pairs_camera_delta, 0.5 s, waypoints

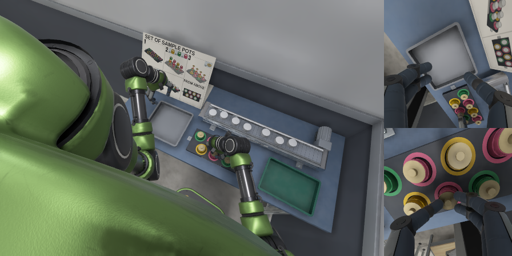R 114 121 907, 0 42 91, 79 56 -26, 17, tips 0 -16 143, 12 18 145, -12 17 145. L -146 -147 870, 0 43 90, 85 -48 23, 53, tips 0 35 145, 12 -34 147, -12 -35 146. Base. Camera 928, 0 -42 -91

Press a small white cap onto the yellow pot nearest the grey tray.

R: position x=+29 y=-20 z=-20 grip=+38 thumb thumb_x=+0 thumb_y=-20 thumb_z=+1 index index_x=+0 index_y=+18 index_z=+1 middle middle_x=+0 middle_y=+18 middle_z=+1 | L: position x=+0 y=+0 z=+0 grip=+1 thumb thumb_x=+0 thumb_y=+0 thumb_z=+0 index index_x=+0 index_y=-1 index_z=+0 middle middle_x=+0 middle_y=-1 middle_z=+0 | base forward=+0 left=+0 turn_left=+0.0
